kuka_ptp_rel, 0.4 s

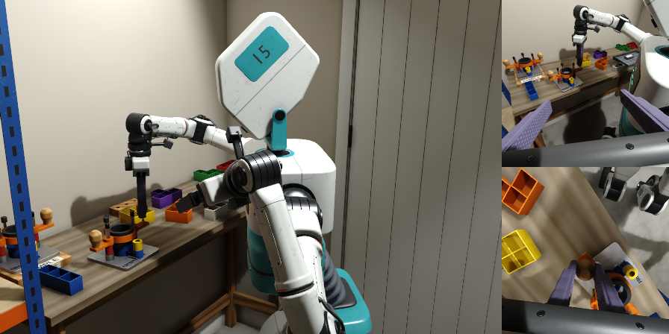R joints 102 47 -83 104 -79 102 -130, 445 -216 957, 2 0 -100, -15 99 0, 32. L joints 4 68 63 131 -36 91 3, 236 232 1148, 32 -83 -46, -89 -43 16, 128. Torso joints 269. Base. Camera 234 1264 1515, -8 -96 -28, -100 8 0

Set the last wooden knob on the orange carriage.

R: PTP_REL {A1 -0.44, A2 -0.02, A3 -0.16, A4 0.03, A5 -0.04, A6 -0.08, A7 -0.51}
R: GRIP(0.4)
L: PTP_REL {A1 0.01, A2 -0.04, A3 0.05, A4 0.01, A5 0.02, A6 0.05, A7 0.02}
